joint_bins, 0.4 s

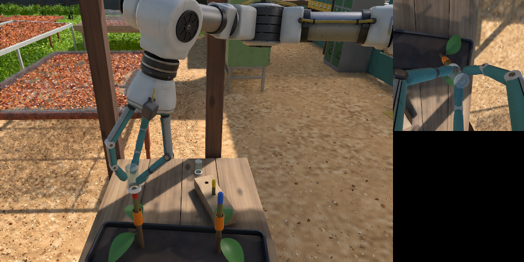R joints 88 30 -76 77 -107 87 -104, 685 -81 1050, 29 4 -95, 83 -51 23, 21, tips 0 -16 199, 13 8 199, -17 10 199. Torso joints 403. Base. Camera 595 393 1390, -6 -88 -47, -100 7 0

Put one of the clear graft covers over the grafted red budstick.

122 129 126 129 124 122 129 9 128 128 128 128 128 128 128 128 128 128 128 128 128
